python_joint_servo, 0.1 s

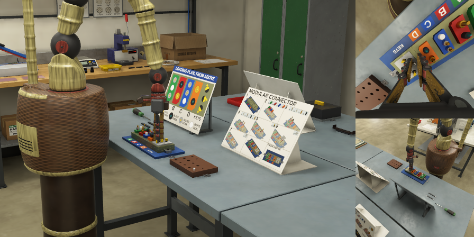R joints 48 14 52 103 -2 12 4, 297 -299 65, -1 0 -100, 78 63 -1, 13. Torso joints 411. Base. Camera -1179 -1857 725, 69 67 -26, 70 -72 0
arm.servo_j([0.840, 0.251, 0.901, 1.791, -0.028, 0.202, 0.077])
arm.gripper.move(0.013)
torso.move(0.411)
base.move(0.000, 0.000, 0.000)

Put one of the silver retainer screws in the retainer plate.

arm.servo_j([0.842, 0.250, 0.901, 1.793, -0.023, 0.201, 0.070])
arm.gripper.move(0.022)
